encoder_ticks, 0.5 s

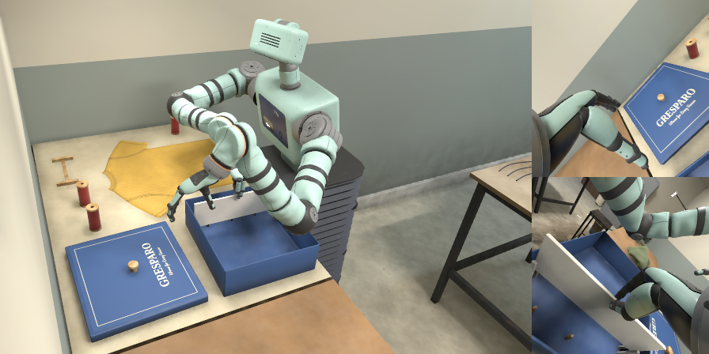R joints 94 12 -64 99 88 -71 38, 354 222 130, 2 9 -100, 5 99 9, 0, tips 14 34 103, 14 46 104, 5 38 53. L joints 58 57 11 98 107 -142 70, 557 396 254, 0 0 -100, -100 1 0, 81, tips 13 10 103, 18 -89 104, 3 -90 105. Torso joints 171. Base. Camera 846 1207 923, -43 -72 -55, -88 46 8
3122,2186,1321,3173,3048,1235,2482,0,14,34,103,14,46,104,5,38,53,2706,2698,2168,3167,3271,435,2840,81,13,10,103,18,-89,104,3,-90,105,171,0,0,2048

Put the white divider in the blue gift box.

3104,2183,1310,3172,3027,1245,2476,0,19,60,88,21,17,85,5,38,53,2706,2698,2168,3167,3271,435,2840,81,13,10,103,18,-89,104,3,-90,105,171,0,0,2048
